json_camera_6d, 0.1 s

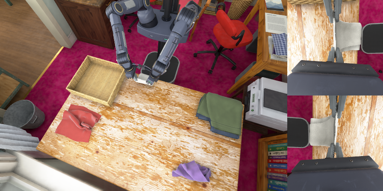R -59 -130 1092, 32 50 80, -20 87 -46, 6. L 38 -101 1074, -27 33 90, 44 -79 43, 5. Base. Camera 1837, -4 -41 -91
{"right": {"position": [-0.059, -0.130, 1.092], "rotation": [0.925, 0.010, -0.380, -0.198, 0.866, -0.460], "gripper": 0.006}, "left": {"position": [0.038, -0.101, 1.074], "rotation": [-0.855, -0.515, -0.065, 0.443, -0.789, 0.425], "gripper": 0.005}, "base": [0.000, 0.000, 0.000]}

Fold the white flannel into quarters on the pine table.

{"right": {"position": [-0.053, -0.154, 1.081], "rotation": [0.923, 0.017, -0.385, -0.198, 0.878, -0.436], "gripper": 0.007}, "left": {"position": [0.044, -0.125, 1.063], "rotation": [-0.856, -0.512, -0.066, 0.450, -0.803, 0.391], "gripper": 0.000}, "base": [0.000, 0.000, 0.000]}
